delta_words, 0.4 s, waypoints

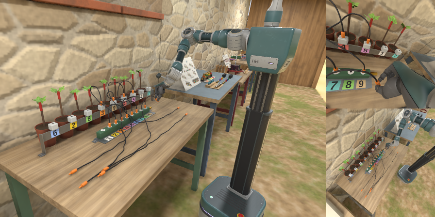R -16 441 1290, -17 98 -10, -53 -1 85, 1, tips 15 35 124, 16 58 126, 7 45 63, -10 43 56, -22 41 51. Base. Camera 558, 2 37 93, 100 -6 0

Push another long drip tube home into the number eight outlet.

R left 40 down 13 near 28 tipnear 8 cw 21 tipleft 20 close 1t502510497i501491497m500500500r500500500l501499501 B500500500
